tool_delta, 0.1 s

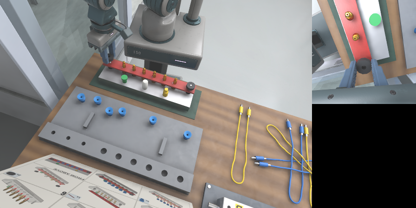R -119 510 498, 0 100 0, -49 0 -87, 28. Camera 588, 8 85 52, 100 -9 0

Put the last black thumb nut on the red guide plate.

R500500505500500500487
